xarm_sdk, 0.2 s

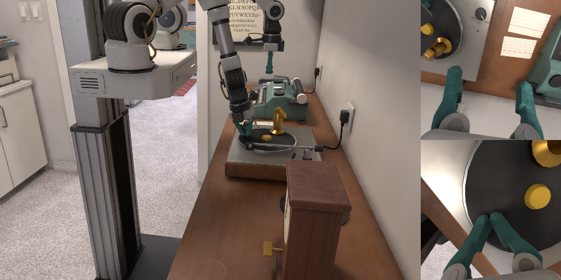R 349 41 86, 22 13 -97, 95 -26 18, 0. L 413 222 271, 0 0 -100, 0 100 0, 72. Camera 404 -990 502, -16 90 -40, 99 17 0
right.set_servo_cartesian([348.7, 40.9, 86.3, 169.3, -10.2, 76.9])
right.set_gripper_position(0)
left.set_servo_cartesian([412.5, 222.3, 271.2, -179.9, 0.1, 179.9])
left.set_gripper_position(850)

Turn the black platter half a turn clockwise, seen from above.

right.set_servo_cartesian([352.8, 64.5, 84.4, 169.3, -10.3, 76.9])
left.set_servo_cartesian([412.8, 222.2, 271.1, -179.9, 0.0, 179.9])
